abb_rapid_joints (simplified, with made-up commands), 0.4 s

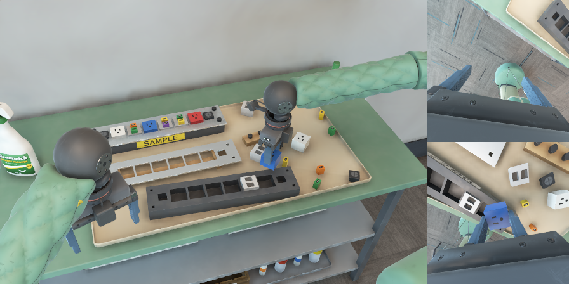R joints 119 48 -111 118 107 -82 40, 662 -183 122, 0 0 -100, 43 -90 0, 44. L joints 119 68 -84 122 -62 111 -120, 544 345 312, 0 0 -100, 0 -100 0, 110. Torso joints 446. Camera 52 432 1004, 59 -40 -70, -55 -83 1
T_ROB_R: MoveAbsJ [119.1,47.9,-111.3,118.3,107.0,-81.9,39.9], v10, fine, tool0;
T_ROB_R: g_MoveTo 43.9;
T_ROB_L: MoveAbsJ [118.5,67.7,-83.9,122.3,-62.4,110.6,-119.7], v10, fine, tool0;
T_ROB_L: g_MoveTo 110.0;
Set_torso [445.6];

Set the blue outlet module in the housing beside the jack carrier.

T_ROB_R: MoveAbsJ [116.7,42.1,-108.4,116.3,107.3,-81.5,25.8], v150, fine, tool0;
T_ROB_R: g_MoveTo 30.9;
T_ROB_L: MoveAbsJ [118.5,67.7,-84.0,122.4,-62.5,110.5,-119.6], v10, fine, tool0;
Set_torso [446.9];
